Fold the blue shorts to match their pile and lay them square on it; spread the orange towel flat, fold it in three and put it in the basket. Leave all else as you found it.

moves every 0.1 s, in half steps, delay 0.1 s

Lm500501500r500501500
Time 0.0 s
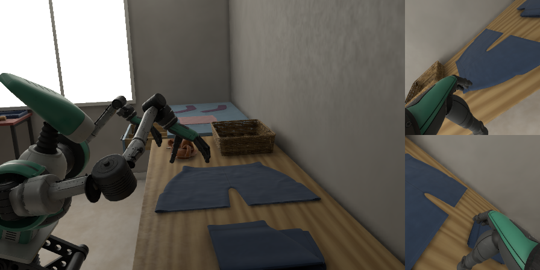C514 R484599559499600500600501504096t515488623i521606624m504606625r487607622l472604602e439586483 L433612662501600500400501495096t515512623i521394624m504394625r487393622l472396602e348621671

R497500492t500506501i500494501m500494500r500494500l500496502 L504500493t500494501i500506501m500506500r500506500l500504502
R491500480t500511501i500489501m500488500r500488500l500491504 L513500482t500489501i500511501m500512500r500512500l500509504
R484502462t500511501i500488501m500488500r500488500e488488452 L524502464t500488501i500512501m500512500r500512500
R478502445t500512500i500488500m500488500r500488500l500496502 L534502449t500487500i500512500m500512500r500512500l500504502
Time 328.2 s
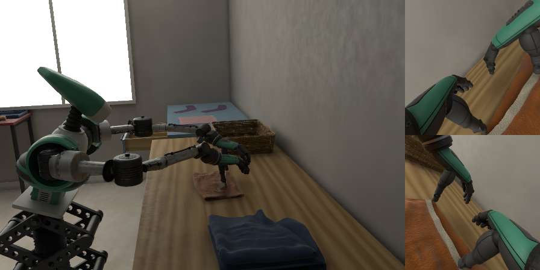C514 R527642627529594517581466548090t515495625i521599625m504599625r488599621l473598606e434603546 L533640661531594486414534537090t515506625i521401626m504401626r487400622l473401605e422603714

R504500473 L497486503
R508500474 L496488504
R511500477 L494490503
R514498480 L496488501
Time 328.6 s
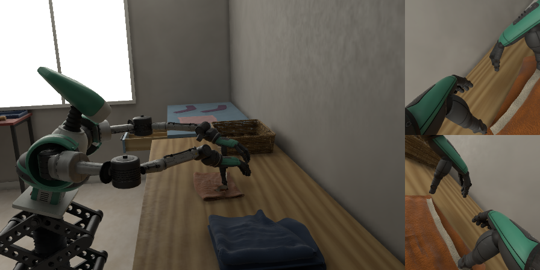C514 R529642622529594517581466548090t515494625i521599625m504599625r488599621l473598606e433603544 L533638661531594486414534537090t515506625i521401626m504401626r487400622l473401605e422602715

R518500481 L494488503
R522500483 L494488503
R523500486 L493490501501498501500
R521498487 L494488500501490507500
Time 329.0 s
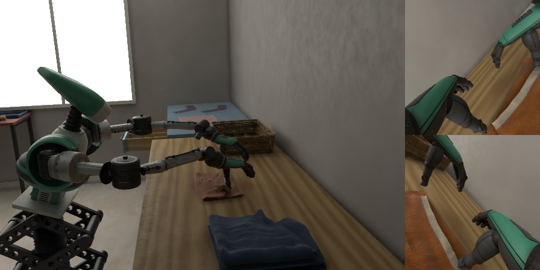C514 R533642618529594517581466548090t515494625i521599625m504599625r488599621l473598606e434604545 L532636661531594486413534537090t515506625i521401626m504401626r487400622l473401605e421601716

R521498487 L494488500504480513500
R523498489 L493490499506476517500
R524498490 L494490500506474517500
R523500491 L494490500504476516500
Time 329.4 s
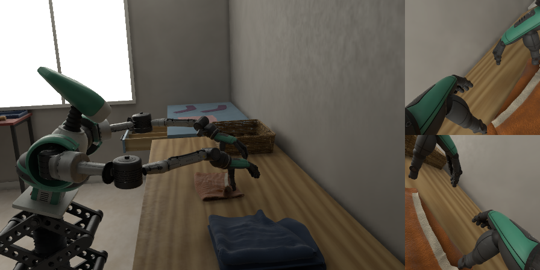C514 R537642616529594517581466548090t515494625i521599625m504599625r488599621l473598606e434604548 L531634662525596492408526528090t515506625i521401626m504401626r487400622l473401605e422598714

R520500494 L496492501504478516500
R516500496 L494494500504482513500
R511498497 L494494500503488508500
R507498499 L497496500501494504500
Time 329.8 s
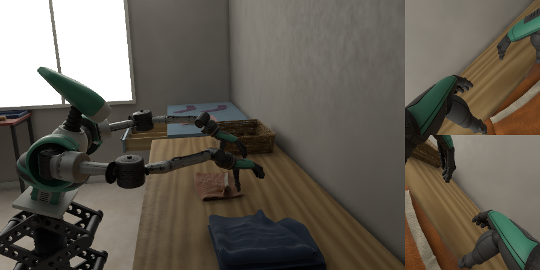C514 R542642614529594517581466548090t515494625i521599625m504599625r488599621l473598606e435605551 L529633662515599497402515513090t515506625i521401626m504401626r487400622l473401605e424594709

hold
hold
hold
hold
hold
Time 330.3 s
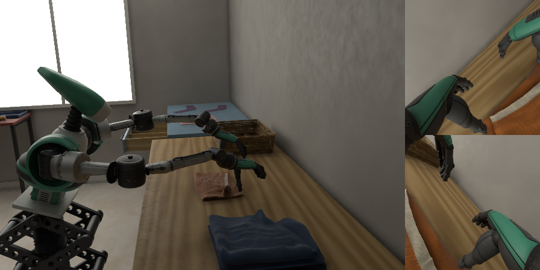C514 R543642614530594517581466548090t515494625i521599625m504599625r488599621l473598606e436605553 L529632662513599498401514511090t515506625i521401626m504401626r487400622l473401605e425594707

R499496501
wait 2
R499498499
hold
L499500499
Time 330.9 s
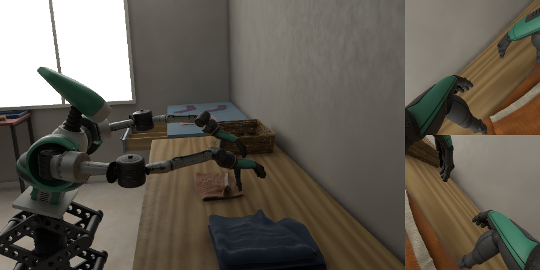C514 R542642614530594517581466548090t515494625i521599625m504599625r488599621l473598606e436605552 L529632662513599498401514511090t515506625i521401626m504401626r487400622l473401605e425594707

R497498500 L500504497500500497500
R496500499 L503508494
R493500499 L507512493499500496500
R493500499e499492490 L510516487500500494500
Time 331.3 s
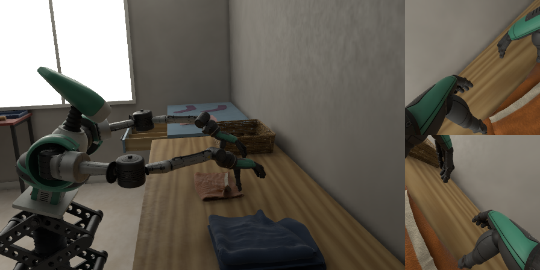C514 R542642614530594517581466548090t515494625i521599625m504599625r488599621l473598606e435605551 L530634661515599498402515511090t515506625i521401626m504401626r487400622l473401605e425594707

R491500497 L510522487501500493500e503504494
R491500497 L508524489500500492500
R494500497501498501500 L504524493
R496500499 L500526494499500496500
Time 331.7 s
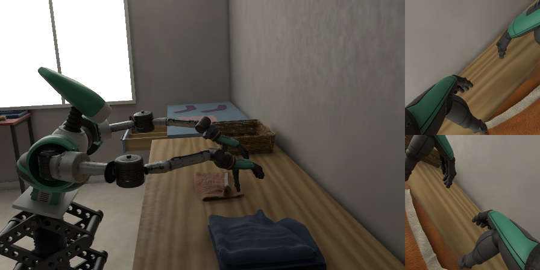C514 R540642614530594517581466548090t515494625i521599625m504599625r488599621l473598606e435604549 L532638659520598498403520511090t515506625i521401626m504401626r487400622l473401605e425596706

R496504499500500500500 L500526494
R496506499 L500524494
R499506499 L500520497
L500514500
